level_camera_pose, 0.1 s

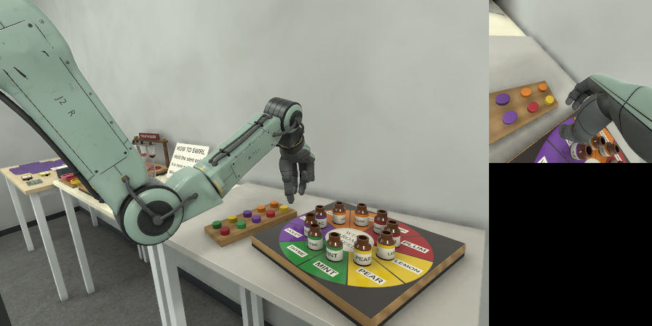R 119 281 726, -1 100 -1, 46 1 89, 48, tips 19 23 148, 31 90 150, 8 90 150, -13 49 80. Base. Camera 384, -2 24 97, 100 8 0
R530570431499600499546501589048t500500500i500500500m500500500r500500500 B500500500

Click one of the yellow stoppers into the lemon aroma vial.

R526573442500600500549500587047t500499500
